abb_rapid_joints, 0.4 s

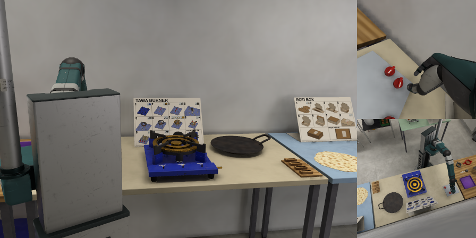R joints 23 62 64 17 0, 747 -271 930, -1 0 -100, 92 -39 -1, 17, tips 15 24 124, 15 69 126, 6 43 74. Torso joints 708. Base. Camera -970 248 1464, 79 -55 -26, -56 -83 3
MoveAbsJ [22.7,62.0,64.2,17.1,0.0], vmax, fine, tool0;
g_MoveTo 16.9;
Set_thumb [15.5,24.5,124.2];
Set_index [15.4,69.3,125.5];
Set_middle [5.8,43.5,73.8];
Set_torso [708.1];
Set_base [0.0,0.0,0.0];

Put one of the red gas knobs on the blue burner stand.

MoveAbsJ [22.7,66.9,62.5,13.6,0.1], vmax, fine, tool0;
g_MoveTo 17.0;
Set_thumb [15.5,24.6,124.2];
Set_index [15.5,68.8,125.5];
Set_middle [5.7,43.6,74.1];
